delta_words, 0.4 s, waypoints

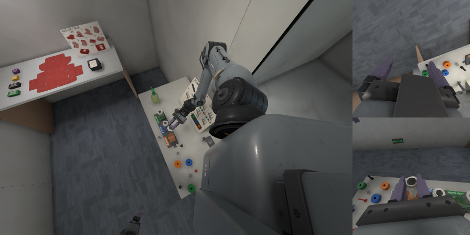R -37 815 289, -65 52 -56, -65 0 76, 29. L -193 757 -263, 0 100 0, 18 0 98, 94. Base. Head -80 66. Camera 1072, 0 91 41, 100 0 0

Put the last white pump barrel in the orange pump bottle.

R left 5 down 14 near 33 tipaway 1 tipleft 1 close 4 L right 0 E501500
